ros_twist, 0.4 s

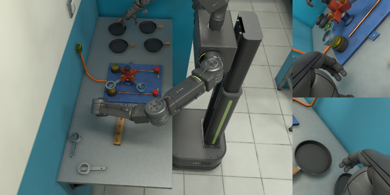R 502 -394 117, 0 0 -100, 97 26 0, 68, tips 13 -1 105, 20 80 105, 5 80 105, -8 34 55, -18 33 50. L 592 238 55, 16 0 -99, 0 100 0, 34, tips 13 -16 105, 20 -63 106, 5 -63 105, -8 -34 56, -18 -33 50. Base. Camera 321 1041 1279, 3 -59 -81, -100 -5 0

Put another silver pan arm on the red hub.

right_twist: {linear: {x: 0.000, y: -0.001, z: 0.000}, angular: {x: 0.01, y: 0.00, z: 0.00}}
right_gripper: {position: 0.068}
right_thumb: {thumb_x: 0.000, thumb_y: 0.000, thumb_z: 0.000}
right_index: {index_x: 0.000, index_y: 0.000, index_z: 0.000}
right_middle: {middle_x: 0.000, middle_y: 0.000, middle_z: 0.000}
right_ring: {ring_x: 0.000, ring_y: 0.000, ring_z: 0.000}
right_little: {little_x: 0.000, little_y: 0.000, little_z: 0.000}
left_twist: {linear: {x: -0.001, y: -0.001, z: 0.001}, angular: {x: 0.01, y: 0.00, z: 0.00}}
left_gripper: {position: 0.035}
left_thumb: {thumb_x: 0.000, thumb_y: 0.000, thumb_z: 0.000}
left_index: {index_x: 0.000, index_y: 0.000, index_z: 0.000}
left_middle: {middle_x: 0.000, middle_y: 0.000, middle_z: 0.000}
left_ring: {ring_x: 0.000, ring_y: 0.000, ring_z: 0.000}
left_little: {little_x: 0.000, little_y: 0.000, little_z: 0.000}
cmd_vel: {linear: {x: 0.091, y: 0.102}, angular: {z: -0.001}}
